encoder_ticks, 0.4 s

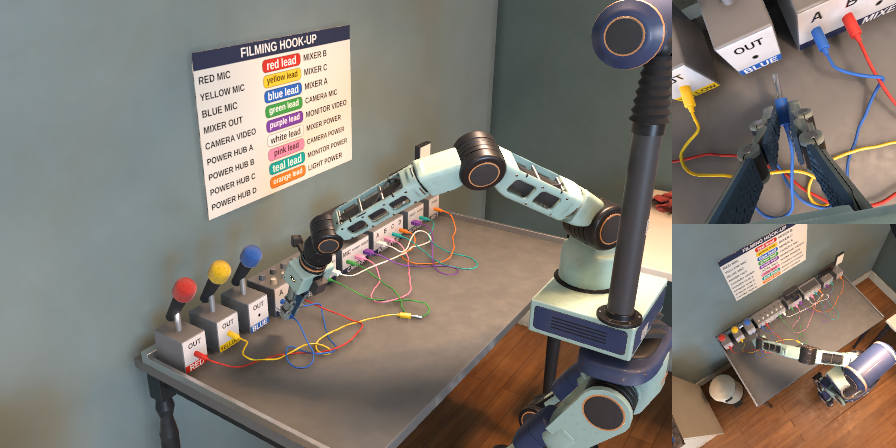R joints -61 55 -28 75 -4 36 58, 600 402 82, 50 -8 -86, -14 -99 1, 13. Torso joints 333. Base. Camera -370 1453 899, 57 -73 -39, -79 -61 -3
1356,2672,1731,2899,2003,2460,2713,13,333,0,0,2048

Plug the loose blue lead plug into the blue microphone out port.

1432,2704,1793,2851,1998,2411,2603,0,333,0,0,2048
